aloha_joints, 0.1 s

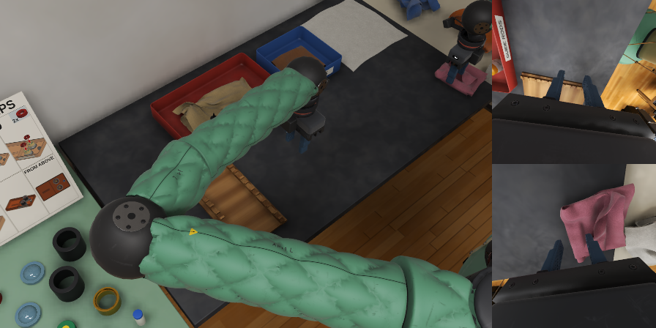R joints 86 82 -98 124 81 -82 39, 574 -476 43, 0 -4 -100, 8 -100 4, 44. L joints 103 45 -104 125 95 -81 -12, 617 123 153, 0 0 -100, -100 0 0, 36. Torso joints 668. Base. Camera 106 683 1091, 46 -37 -81, -62 -78 0
[1.803, 0.788, -1.820, 2.175, 1.650, -1.408, -0.207, 0.32, 1.508, 1.431, -1.719, 2.168, 1.408, -1.430, 0.678, 0.40, 0.668, 0.000, 0.000, 0.000]

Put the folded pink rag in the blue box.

[1.803, 0.788, -1.820, 2.175, 1.650, -1.408, -0.207, 0.32, 1.504, 1.430, -1.720, 2.165, 1.405, -1.426, 0.676, 0.40, 0.668, 0.000, 0.000, 0.000]
